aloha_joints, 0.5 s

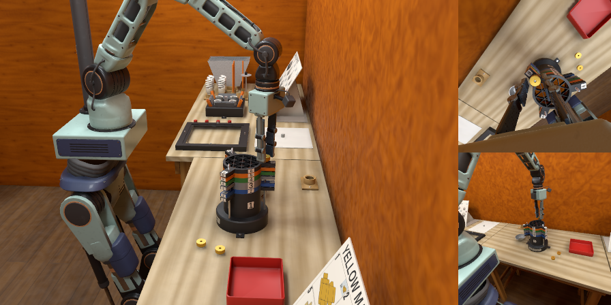R joints 26 30 12 97 -8 53 21, 517 -147 225, 0 0 -100, -52 -85 0, 34. Torso joints 418. Base. Camera 505 -1315 718, -7 92 -39, 100 7 -1
[0.458, 0.530, 0.217, 1.695, -0.135, 0.931, 0.359, 0.25, 0.418, 0.000, 0.000, 0.000]

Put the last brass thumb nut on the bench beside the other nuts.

[0.342, 0.528, 0.065, 1.685, -0.043, 0.938, 1.068, 0.10, 0.418, 0.000, 0.000, 0.000]
